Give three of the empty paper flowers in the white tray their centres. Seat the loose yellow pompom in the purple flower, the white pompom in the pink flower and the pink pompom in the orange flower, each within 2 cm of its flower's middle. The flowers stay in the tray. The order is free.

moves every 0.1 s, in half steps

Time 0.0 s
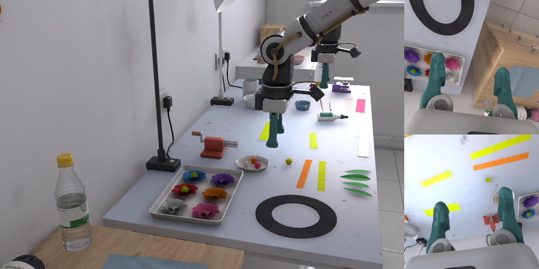C522 R593598586500600500469500405072e645503544 L539599480500600500470500405072e604508456

R502498498 L502498498
R502502498 L502502498
R502512498e498514502 L502512498e498516500
R502528498e500530500 L502528498e498532500
R500542498e500546500 L502542500e500546500
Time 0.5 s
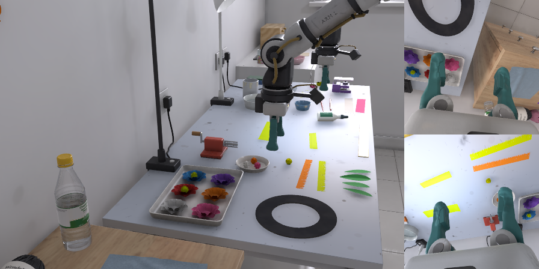C522 R593600586500600500469500405072e644505544 L539602479500600500469500405072e603511456

R500552500e496552501 L500554500e496552501
R502556500e495552503 L500556498e495552503
R502554498e495550503 L502556498e496552501
R502548498e498548502 L502548498e498548502
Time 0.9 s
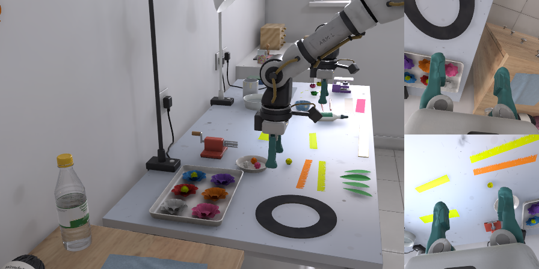C522 R593611586500600500469500405072e644515545 L539613479500600500470500405072e603520456

R502544498e498548500 L502546498e498548500
R502542498e500546500 L502542498e500546500
R502546498e500548502 L502546498e498548500
R502546500e498548502 L502546498e500548502
